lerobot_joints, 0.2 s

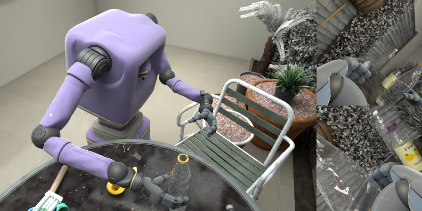R joints -7 61 7 100 55 -3 87, 557 -481 851, 71 66 -23, 68 -73 -1, 83, tips 17 -11 104, 26 92 107, 7 92 107. L joints 41 -15 -22 65 77 -49 10, 550 -170 846, -37 -92 -7, -93 37 0, 83, tips 17 11 104, 26 -92 107, 7 -92 107. Torso joints 232. Camera 651 -874 1515, -30 72 -63, 92 40 2
{"right_j1.pos": -7.3, "right_j2.pos": 60.7, "right_j3.pos": 7.1, "right_j4.pos": 100.1, "right_j5.pos": 55.3, "right_j6.pos": -3.4, "right_j7.pos": 87.0, "right_grip.pos": 100, "right_thumb_x.pos": 16.7, "right_thumb_y.pos": -10.9, "right_thumb_z.pos": 104.2, "right_index_x.pos": 26.3, "right_index_y.pos": 91.8, "right_index_z.pos": 106.6, "right_middle_x.pos": 7.2, "right_middle_y.pos": 91.8, "right_middle_z.pos": 106.6, "left_j1.pos": 40.5, "left_j2.pos": -15.4, "left_j3.pos": -22.2, "left_j4.pos": 64.9, "left_j5.pos": 77.4, "left_j6.pos": -49.5, "left_j7.pos": 10.3, "left_grip.pos": 100, "left_thumb_x.pos": 16.8, "left_thumb_y.pos": 10.8, "left_thumb_z.pos": 104.2, "left_index_x.pos": 26.3, "left_index_y.pos": -91.8, "left_index_z.pos": 106.6, "left_middle_x.pos": 7.2, "left_middle_y.pos": -91.8, "left_middle_z.pos": 106.6, "t1.pos": 232.1}

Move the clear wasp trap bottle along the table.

{"right_j1.pos": -8.0, "right_j2.pos": 60.8, "right_j3.pos": 7.8, "right_j4.pos": 100.4, "right_j5.pos": 55.3, "right_j6.pos": -3.4, "right_j7.pos": 87.1, "right_grip.pos": 100, "right_thumb_x.pos": 16.7, "right_thumb_y.pos": -10.8, "right_thumb_z.pos": 104.2, "right_index_x.pos": 26.3, "right_index_y.pos": 91.7, "right_index_z.pos": 106.6, "right_middle_x.pos": 7.2, "right_middle_y.pos": 91.7, "right_middle_z.pos": 106.6, "left_j1.pos": 40.6, "left_j2.pos": -15.4, "left_j3.pos": -22.2, "left_j4.pos": 64.9, "left_j5.pos": 77.4, "left_j6.pos": -49.5, "left_j7.pos": 10.3, "left_grip.pos": 100, "left_thumb_x.pos": 16.7, "left_thumb_y.pos": 10.8, "left_thumb_z.pos": 104.2, "left_index_x.pos": 26.3, "left_index_y.pos": -91.7, "left_index_z.pos": 106.6, "left_middle_x.pos": 7.2, "left_middle_y.pos": -91.7, "left_middle_z.pos": 106.6, "t1.pos": 232.1}
